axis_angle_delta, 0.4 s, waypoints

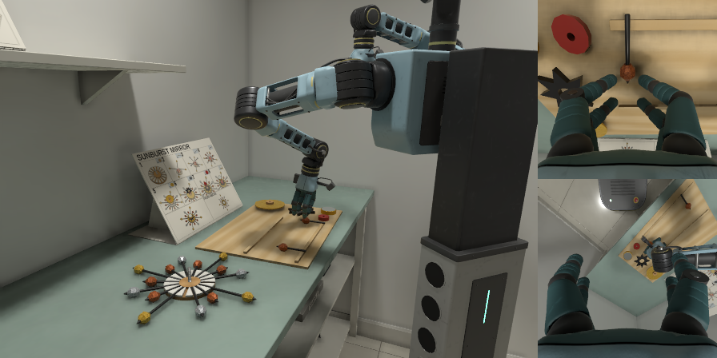R 322 40 443, 0 0 -100, 0 100 0, 112, tips 19 -66 131, 19 66 131, -19 66 131, -19 -66 131. L 412 184 51, 11 13 -99, -73 68 0, 26, tips 19 21 131, 19 -21 131, -19 -22 131, -19 22 131. Base. Camera -693 732 464, 91 -35 -24, -36 -93 1

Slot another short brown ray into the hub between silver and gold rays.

right position: 0.0 0.0 0.0; rotation: 0.80 -0.60 0.05 0.1; index: 0.0 0.0 0.0; middle: 0.0 0.0 0.0; ring: 0.0 0.0 0.0
left position: 0.0 0.1 -2.3; rotation: -0.46 -0.89 -0.05 0.1; gripper: 1.8; thumb: 0.0 -0.4 0.0; index: 0.0 0.4 0.0; middle: 0.0 0.5 0.0; ring: 0.0 -0.7 0.0
base: 0.0 0.0 0.0
